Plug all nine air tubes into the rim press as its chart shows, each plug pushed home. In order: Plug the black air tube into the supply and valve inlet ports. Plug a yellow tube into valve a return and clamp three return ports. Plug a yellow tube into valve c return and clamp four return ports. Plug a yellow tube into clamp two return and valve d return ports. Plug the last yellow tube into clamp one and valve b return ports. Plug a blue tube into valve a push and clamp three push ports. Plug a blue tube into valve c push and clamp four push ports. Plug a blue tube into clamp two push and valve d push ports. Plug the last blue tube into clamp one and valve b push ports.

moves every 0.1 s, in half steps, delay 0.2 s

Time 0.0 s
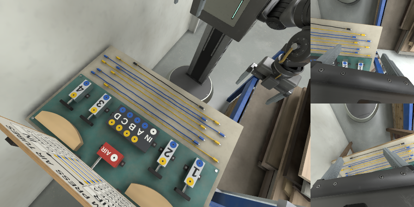C565 R543606416500600500574500433110e532519483 L597615318500600500574500433110e653543348

hold
R500494500 L500494500
R500480500e500482500 L500480500e500482500
R500464500e500464500 L500464500e500464500
R501456502e499452498 L500454500e502452499
R501462502e499458498 L501460502e502458499
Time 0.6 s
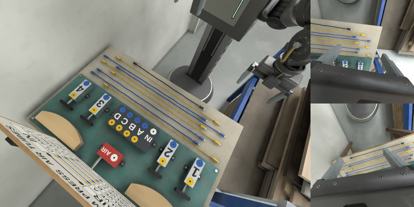C565 R543604416500600500574500433110e532518483 L597613318500600500574500433110e653542348

R500476500e499474498 L501476502e502474499
hold
hold
R500500500
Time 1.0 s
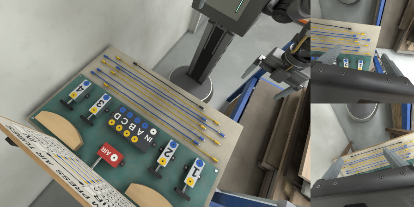C565 R544597416500600500574500433110e532510483 L598607318500600500574500433110e653534348

hold
hold
B502500500
B510500503
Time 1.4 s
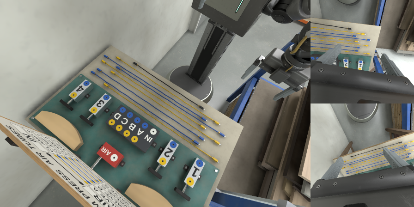C565 R543598416500600500574500433110e532510483 L598607318500600500574500433110e653534348

B524500507
B539500511
B550501514
B558501517
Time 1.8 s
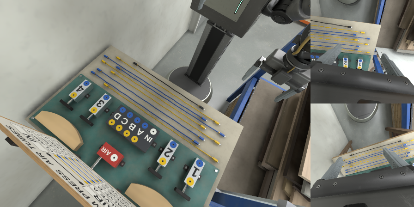C565 R541597412500600499575500434110e529510479 L596606314500600499575500434110e651534345

B561501517
B561501515
B555501515
B546501512
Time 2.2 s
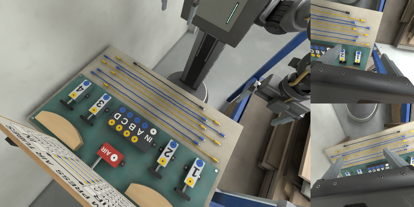C565 R527598388500600500578500438110e514510457 L587607293500600500578500438110e642534329

B534500509
B518500504
hold
hold
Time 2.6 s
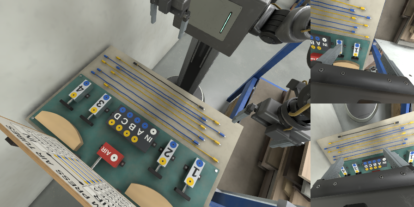C565 R518598371500600500580500440110e502510438 L581607278500600501580500440110e634534315

hold
hold
L496504493
hold
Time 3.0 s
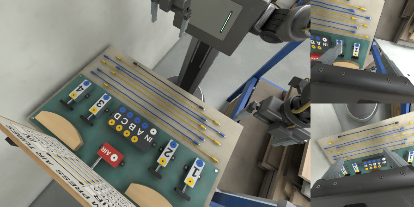C565 R519597372500600500580500440110e501510437 L582606280500600500580500440110e633534314

hold
hold
hold
hold
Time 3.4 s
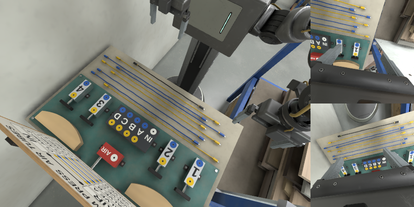C565 R518598371500600500580500440110e501510437 L581607279500600500580500440110e633534314

hold
R499500498501504502460 L486502504498512501460
R501500502499508503460e495502496 L475500514497528502460
R502504506499516506460e487506492 L457502526496548505460
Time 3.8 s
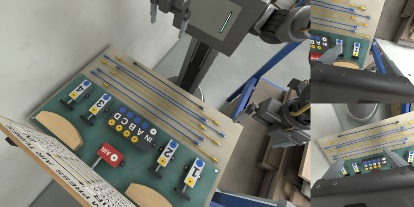C565 R518598371500600500580500440110e501510437 L581607279500600500580500440110e633534314

R498508508498520508460e482510488 L445504533496562505460
R495516510498526511460e486510485 L434512541495578508460
R492522513498528511460e491508487 L428518544497588509460
R489530517499530513464e488510482 L432526549498594511460e489516483
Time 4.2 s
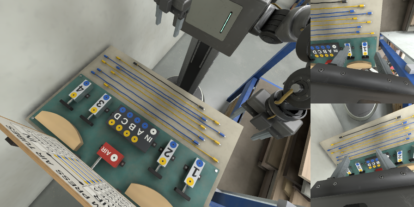C565 R518598372496600500573503432067e499511436 L573607284497600498556500417070e631533315

R488532518499530513500e483512478 L438530552498594511473
R486540519499530513500 L446536552499594513500e492534469
R483546521498530511500 L449538550502592513500e489534472
R480552525499530513500 L456542550505590511500
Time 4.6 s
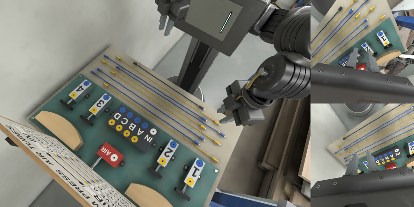C565 R516604375488599500558507419024e496513432 L560613293489599500497500400024e628535313

R479552526499530513500 L463546550507590510500
R477556527498530511500 L469548551505590508500
R474560526498530511500 L475552550508590509500
R474562526498528511500 L481552548509588506500e461518492
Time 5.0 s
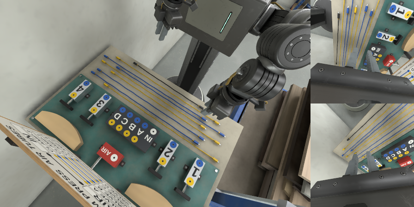C565 R513613379481598502542510410024e495515428 L553620302486599509447500415024e625540309

R472562527500528512500 L486556545509586506500e456516495
R473564527499526510500 L491556544509584503500
R471564529498526511500 L495556544509584503500e447530492
R472566530498526511500 L501558542511584502500
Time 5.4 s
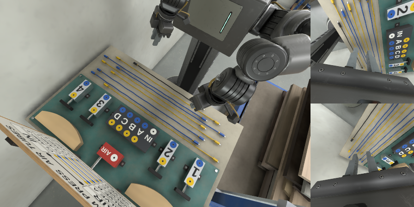C565 R507626385473596506520512403024e494519421 L548631312492597523406500466024e617544307

R471566529498528511500e499534451 L506558539510582501500
R473564527499526510500e498536449 L511556536511580498500e436528504
R471564529499526510500e497540447 L516556535508580497500e433528508
R471564529499524510500 L520556535509578496500e433532508
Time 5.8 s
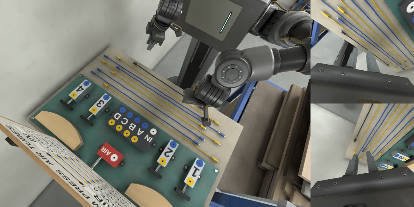C565 R502639390468594510502511401024e492525412 L549643320507595531402500520024e606549306

R470562527498524511500 L522556531508578495500e435528514
R471560526498524511500 L526554529508576495500e438534511
R471558526497524509500 L531554525506576494500e440532515
R473558525498524508500e466572458 L534552523505574492500e442524521
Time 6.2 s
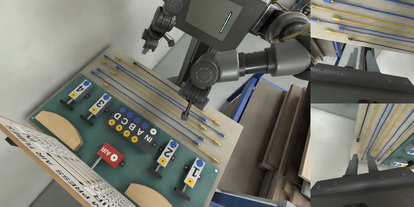C565 R496651396464592515485510402024e491534401 L553653326525593528426500567024e594555308

R473556525498524508500e447586463 L536550519503574493500e447526520
R472554523499524510500e443590468 L538548518503572493500e453530516
R472552523499524510500 L541546516502570492500
R475550521499522510500 L546546513502570492500
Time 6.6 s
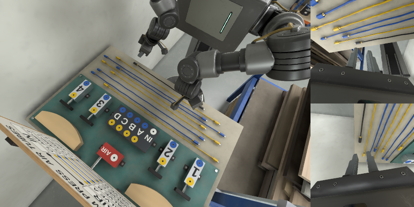C565 R491662401461590520468508405024e485547393 L559663330540591514466500594024e583561312

R475546521498522511500 L550544511499570491500
R477542520497522509500 L551542509499568491500
R476540518498522508500e476556492 L552538507497566492500
R478536517500518507500e466560498 L547532503498560494500
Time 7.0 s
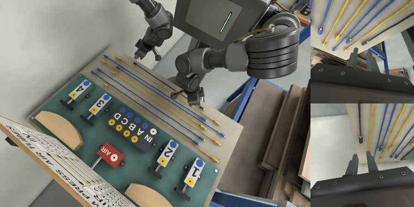C565 R486672405459587526454504411024e479560389 L568672333547588494513500599024e574565316

R482530512500516507500e471552500 L543528500498550494500
R488522510499512506500 L536520500499538496500
R493516507498510504500 L528516499498530497500
R496510505499506503500 L521510499499522498500
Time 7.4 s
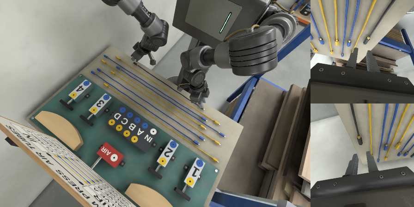C565 R482679408458585531443502418024e474571388 L577679333545586475549500587024e567569320

R497506502499504503500 L513506501499514498500
L507502500
hold
hold
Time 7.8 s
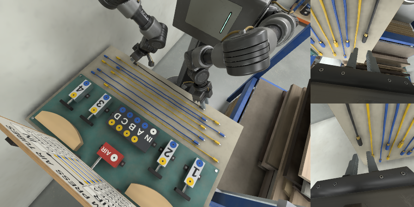C565 R481681409458585532440500420024e473574388 L581680333542585468560500580024e565572322

hold
R508522495500500500497 L492522505500500500497
R517544489 L485544510498498501500e486560493
R517550489 L487550509e488568489
R507540493 L492542503
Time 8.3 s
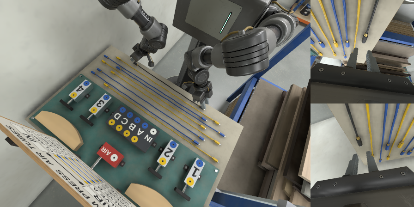C565 R481681408458585532440500420022e473575387 L581682333542585468560500580024e564573322

R503528498 L498530501
R501520502 L501520502
R499510503
L500504500
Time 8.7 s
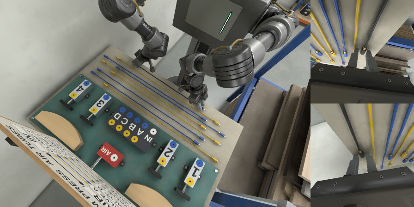C565 R483690407458585532440500420021e475584383 L579690334543585468559500580021e562584321

hold
R500502500502502499479 L500504500500500500479
hold
hold
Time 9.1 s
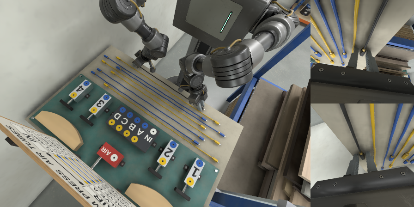C565 R483691407457585532440500420021e475585383 L579691334543585468559500580021e562585321

R501502502499500498500
L499504498501500502500
hold
R500504500
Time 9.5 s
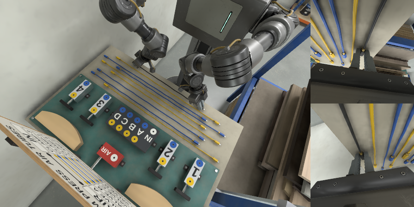C565 R483691407458585533439500421012e475585383 L579691335543584468560500580012e561585321

hold
hold
R499478498498502497500 L498480497502498503500
R498452497496504493500 L495454496504496507500
R495416492491510489500 L490418495507490515500
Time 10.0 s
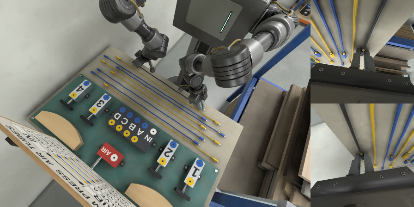C565 R483691407458585532439500421012e475585383 L579691335543584468559500580012e561585321

R496398486486516485500e450378580 L483396496510484520500
R495388470484520482500e452372598 L474388489511480521500
R492392455484520482500e459384603 L464392481511478521500
R493398438485520484500e475406593 L455400472511480521500
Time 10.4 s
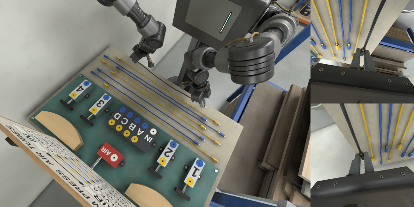C565 R483678405465589530435500424012e468570392 L577678334537589474555501584012e570571316

R494404428483520485500e486424578 L449404466510480520500
R499408422484518487500 L448408464508480519500
R503410420485518488500 L448408464508480519500
R504412419485518488500 L450412463506480520500e558452508
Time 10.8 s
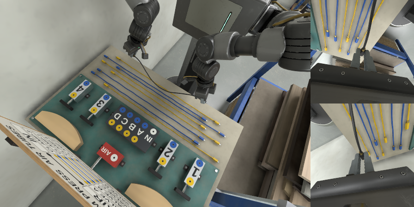C565 R481658395479595523425500434012e463550411 L569658329527595486543502590012e589552312

R505410416483518489500 L450412463505480518500e551456512
R505412416482518490500 L450414463503480519500e540462514
R504414414482520490500 L448414464503480519500e535468513
R503418410480520491500 L448416464501480521500
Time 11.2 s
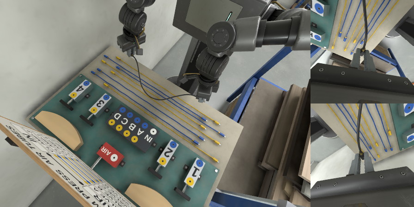C565 R482640379489598515418499443012e465541418 L559640322516598493530502596012e601542313

R500422405480520491500 L449422466501480521500
R496432398478520493500 L449432466501480523500
R492442393477520494500 L450442468499478524500
R489456383477520494500 L453456471498478523500
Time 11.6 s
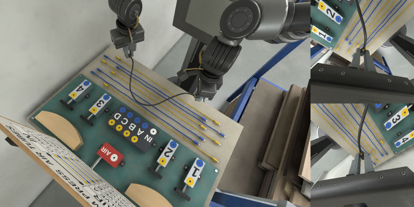C565 R482624362496600503411498455012e469536418 L549624316504600496516503599012e607537316

R484466379476522496500 L454466473496478524500
R480480377475522497500 L455478475496478524500
R479488375472522497500 L456484476496478527500
R479494373472520497500 L456490476494480528500
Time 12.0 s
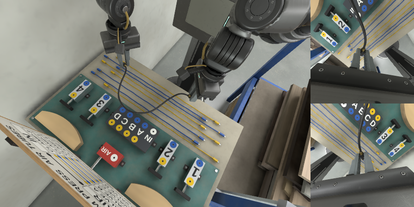C565 R480614340500599489405497468012e474538411 L540615310489599495501505600012e610536316

R479494373472520497500 L457494478494480528500
R480498374471520500500 L457498478492480529500
R479500373468520499500 L457498478492478529500
R478506374467520500500 L457504478491478530500
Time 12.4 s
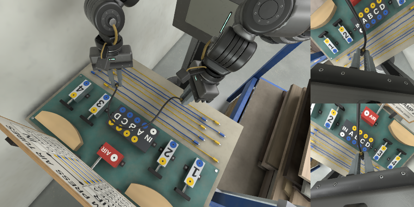C565 R476612316500596472402494482012e479544400 L531612305473596489486507599012e612539313

R479512375466520499500 L457510478489480531500e503518486
R480524384464522500500 L461522480489480534500
R482536395462522501500 L466534484489480534500
R488554419461520502500 L476554492489480534500
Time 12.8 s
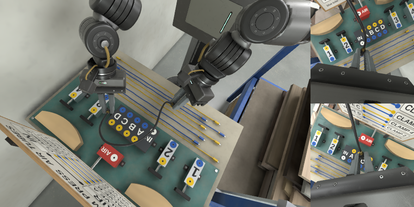C565 R472612292496588453400493497012e485555388 L523613301457588479470508595012e613542309

R495568444461518502500 L484568498487480535500
R499582472460518500500e425550525 L493584507488480536500
R505590492461518499500 L500590512488482536500
R510598508463516498500 L507600515490484535500
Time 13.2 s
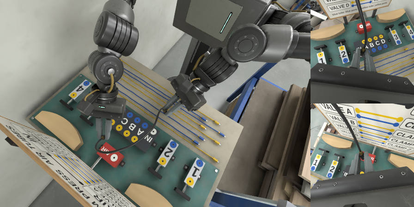C565 R469621275487575435401493512012e482567384 L517622299443574466456507589012e612550304

R514604515466514498500 L511604514489486531500e464596471
R515608516477510498500 L513610516493490522500e465602475
R515610519487504499500 L512612518496494512500e476604478
R512598518 L511604517
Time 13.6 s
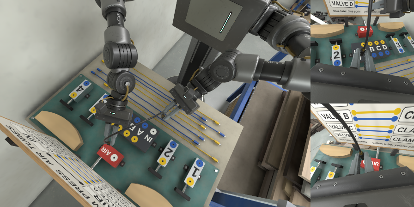C565 R470639275479557420403498524012e470579388 L518641301432557454445501584012e607567298

R510586515 L511590514
R509566511500500500500 L509568511
R508548509 L508548509
R504526507 L503526505
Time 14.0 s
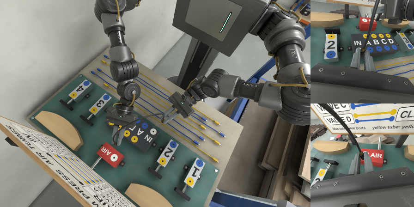C565 R472658278478552417403500526012e467592388 L520661304430553451443500582012e604586294

hold
hold
hold
hold
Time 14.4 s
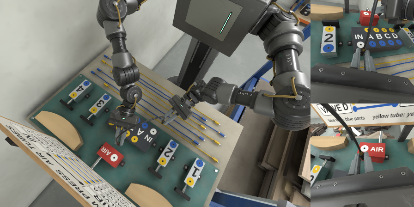C565 R473665279478552418403500526012e467596388 L521668305430553451443500582012e606593293

hold
R490504473 L479504483
R478508448 L457508466e483500504
R475514435 L447512456
R478516445 L456514462
